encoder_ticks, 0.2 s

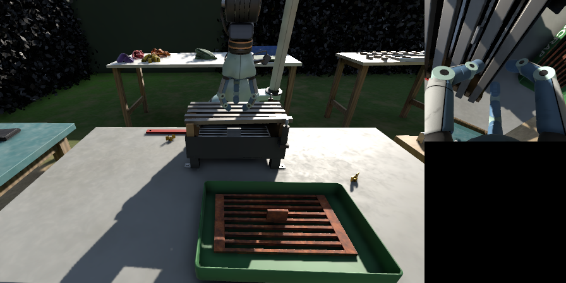R joints 14 7 99 1 71 -6, 394 -100 224, -14 1 -99, 98 -14 -14, 38, tips 0 -27 147, 23 13 146, -23 13 147. Torso joints 163. Base. Camera 996 -228 451, -86 8 -50, 10 99 -2
2206,2128,3171,2063,2859,1980,38,0,-27,147,23,13,146,-23,13,147,163,0,0,2048

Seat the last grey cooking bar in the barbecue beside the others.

2198,2143,3176,2068,2837,1985,38,0,-27,147,24,14,147,-24,14,147,163,0,0,2048
